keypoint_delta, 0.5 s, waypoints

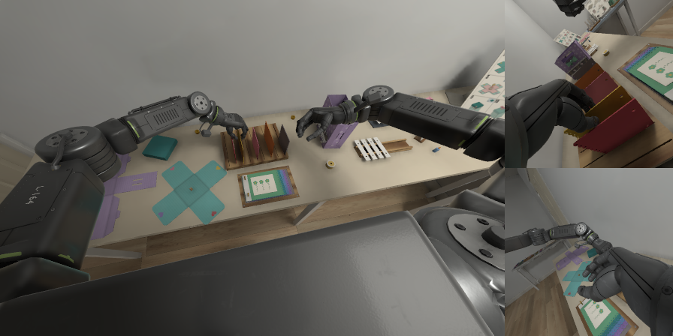R 148 364 317, -61 38 -69, -75 1 67, 17, tips 13 24 105, 18 53 105, 3 54 105, -10 54 102, -23 56 92. L -52 510 433, 14 99 3, -96 14 -22, 12, tips 12 -27 105, 19 -51 106, 6 -52 105, -9 -34 55, -18 -33 50. Base. Head -12 60. Camera 1420, 0 87 50, 100 0 0

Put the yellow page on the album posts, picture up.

R500500500496500503503500497t500500500m500499500r500500500l500500500 L500500500511498503489502498t500492500i500510499m500509500r500500500l500500500 B500500500 E500500
